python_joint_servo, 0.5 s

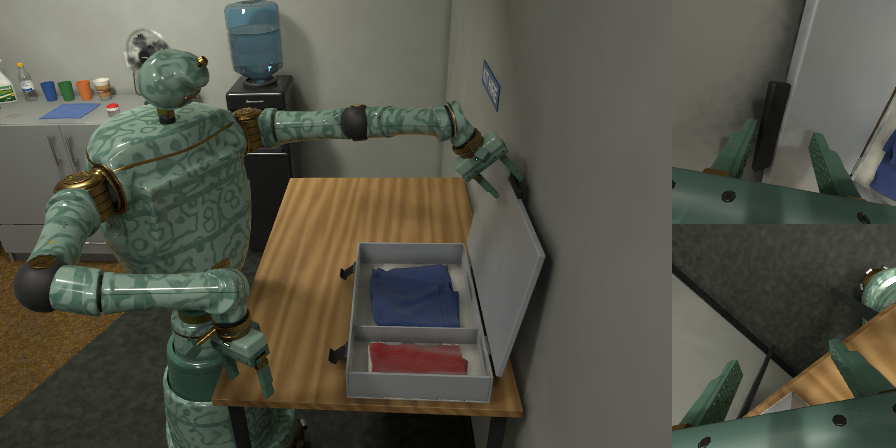R joints 97 46 -102 97 -122 88 -64, 519 -241 215, 14 1 -99, -99 0 -14, 90. L joints 100 29 -76 45 77 -93 -13, 726 401 423, 55 39 -74, -61 -42 -68, 54. Torso joints 389. Base. Camera 1133 -685 997, -55 65 -52, 78 63 -5
right.servo_j([1.699, 0.797, -1.783, 1.692, -2.123, 1.542, -1.109])
right.gripper.move(0.090)
left.servo_j([1.751, 0.507, -1.321, 0.790, 1.337, -1.617, -0.228])
left.gripper.move(0.054)
torso.move(0.389)
base.move(0.000, 0.000, 0.000)

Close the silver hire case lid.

left.servo_j([1.731, 0.487, -1.323, 0.736, 1.310, -1.559, -0.265])
